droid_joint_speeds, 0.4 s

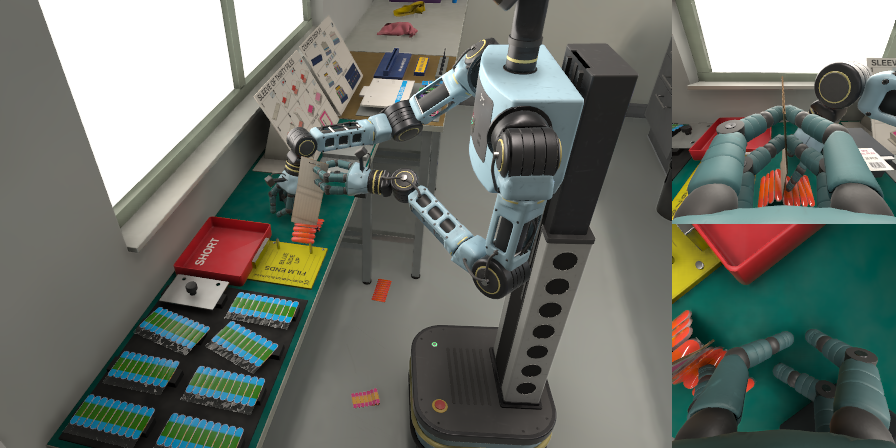R joints 44 11 -41 65 34 -77 76, 608 -96 816, 27 16 -95, 69 -72 8, 12, tips 18 2 126, 19 30 131, -19 -4 121, -19 -84 121. L joints -2 7 -47 116 -61 -40 149, 491 -23 992, 97 -23 -2, -23 -97 1, 0, tips 19 6 130, 19 -5 130, -19 -3 130, -19 8 130. Torso joints 712. Base. Camera 335 1083 1675, 9 -79 -60, -100 -8 -3

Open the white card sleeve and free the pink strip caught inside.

[0.00, 0.00, 0.00, 0.00, 0.00, 0.00, 0.00, 0.90, 0.000, 0.000, 0.000, 0.000, 0.000, 0.000, 0.000, 0.000, 0.000, 0.000, 0.000, 0.000, 0.00, 0.00, 0.00, 0.00, 0.00, 0.00, 0.00, 1.00, 0.000, 0.000, 0.000, 0.000, 0.000, 0.000, 0.000, 0.000, 0.000, 0.000, 0.000, 0.000, 0.000, 0.000, 0.000, 0.000]
